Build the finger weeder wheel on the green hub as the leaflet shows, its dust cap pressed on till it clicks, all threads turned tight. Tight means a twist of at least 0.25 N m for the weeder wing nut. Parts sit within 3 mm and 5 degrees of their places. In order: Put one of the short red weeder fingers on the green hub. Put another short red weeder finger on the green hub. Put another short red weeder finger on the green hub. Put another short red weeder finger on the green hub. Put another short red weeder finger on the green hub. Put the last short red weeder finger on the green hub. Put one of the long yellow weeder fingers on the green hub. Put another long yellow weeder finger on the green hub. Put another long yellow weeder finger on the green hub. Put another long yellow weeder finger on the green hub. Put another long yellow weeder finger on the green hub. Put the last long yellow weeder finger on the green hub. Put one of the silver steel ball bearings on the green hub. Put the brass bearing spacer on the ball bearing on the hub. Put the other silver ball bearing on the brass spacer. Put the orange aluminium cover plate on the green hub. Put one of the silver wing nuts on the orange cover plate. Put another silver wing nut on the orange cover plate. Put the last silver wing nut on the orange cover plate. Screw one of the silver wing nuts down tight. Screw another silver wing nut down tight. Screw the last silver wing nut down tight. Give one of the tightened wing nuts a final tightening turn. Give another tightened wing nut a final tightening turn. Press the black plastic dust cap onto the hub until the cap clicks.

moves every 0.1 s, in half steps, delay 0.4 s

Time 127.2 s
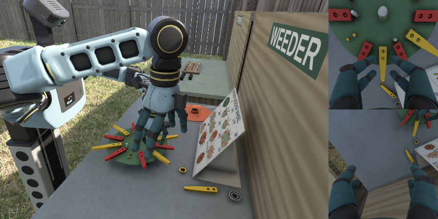C527 R498571344498600501557500582111t519434631i519566631m481566631r481434631e425537336 L491628415500600500569500572031t519524631i519476631m481477631r481523631e462581485

R477550495510386499500e493548470
R474550493511378497500e488550469 L496498502
R471548489510374495500e484548469
R469544486510370495500e483552471
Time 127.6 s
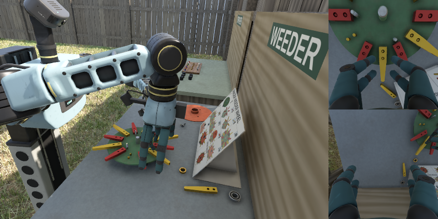C527 R496580344495600504506497600111t519434631i519566631m481566631r481434631e425544332 L491628415500600500569500572031t519524631i519476631m481477631r481523631e462581485

R467540482508372491500e474548470
R466534479506374490500e472544473
R465530476505380489500e471540475
R466524475502386489500e467538477
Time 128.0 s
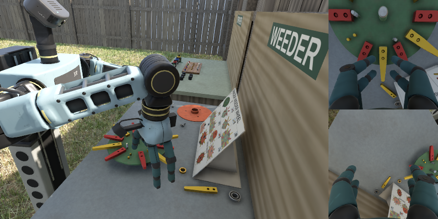C527 R492588343494600506442492581111t519434631i519566631m481566631r481434631e422551327 L491628415500600500569500572031t519524631i519476631m481477631r481523631e462581485

R468520476499394490500e469530481
R470514477498406492500e470528484
R471510478497418493500
R475506480496432495500
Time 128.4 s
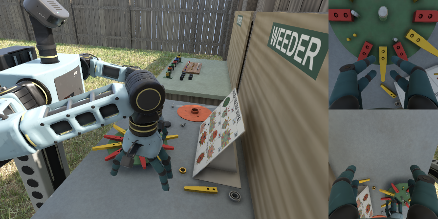C527 R486594338496600506402495517111t519434631i519566631m481566631r481434631e417559322 L491628415500600500569500572031t519524631i519476631m481477631r481523631e462581485

R479504485495446497500
R486502489495462497500
R491500495497476498500
hold
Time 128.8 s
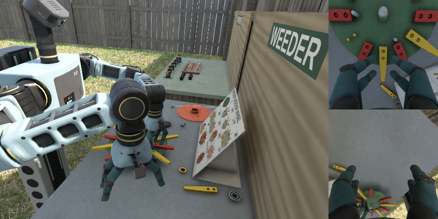C527 R481597334499600503408500461111t519434631i519566631m481566631r481434631e411565318 L491628415500600500569500572031t519524631i519476631m481477631r481523631e462581485

hold
R496498502
hold
hold
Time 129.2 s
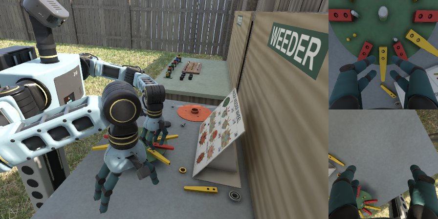C527 R479598331500600500419500441111t519434631i519566631m481566631r481434631e407566317 L491628415500600500569500572031t519524631i519476631m481477631r481523631e462581485

hold
hold
R498498503
R499498506
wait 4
B501495507
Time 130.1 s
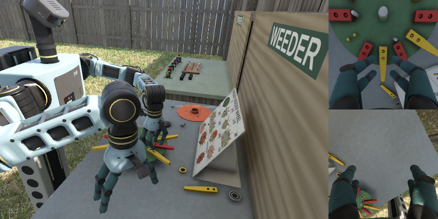C527 R479598332500600500420500441111t519434631i519566631m481566631r481434631e407566317 L491628415500600500569500572031t519524631i519476631m481477631r481523631e462581485

B503486520
B506474535
B510464549
B512456560
B514451567
